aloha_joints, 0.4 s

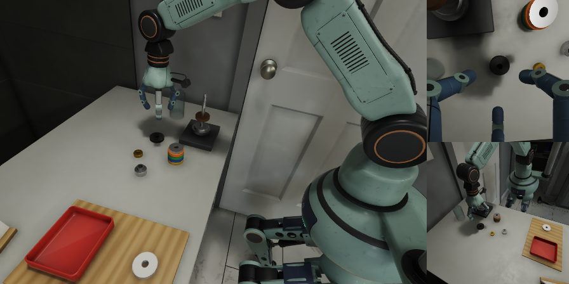R joints 11 34 77 3 58 -66, 558 -109 123, 1 1 -100, 59 81 1, 67, tips 0 -41 146, 36 20 146, -36 21 146. Torso joints 159. Base. Camera 282 487 521, 11 -78 -62, -96 -23 13
[0.193, 0.588, 1.344, 0.052, 1.014, -1.155, 0.47, 0.000, -0.041, 0.146, 0.036, 0.020, 0.146, -0.036, 0.021, 0.146, 0.159, 0.000, 0.000, 0.000]

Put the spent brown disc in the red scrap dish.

[0.257, 0.396, 1.432, 0.063, 1.124, -1.218, 0.47, 0.000, -0.041, 0.146, 0.036, 0.020, 0.146, -0.036, 0.021, 0.146, 0.159, 0.000, 0.000, 0.000]
